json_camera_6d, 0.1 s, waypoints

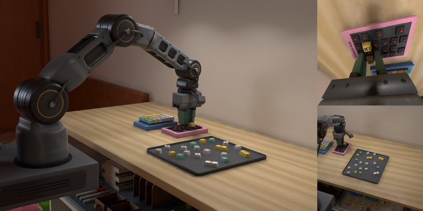R 101 54 1534, -2 98 21, -82 11 -56, 24. Base. Camera 407, 2 -98 -21
{"arm": {"position": [0.101, 0.054, 1.534], "rotation": [0.573, 0.183, -0.799, -0.819, 0.105, -0.564], "gripper": 0.024}, "base": [0.000, 0.000, 0.000]}

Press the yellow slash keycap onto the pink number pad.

{"arm": {"position": [0.101, 0.053, 1.534], "rotation": [0.586, 0.178, -0.790, -0.810, 0.109, -0.576], "gripper": 0.024}, "base": [0.000, 0.000, -0.001]}
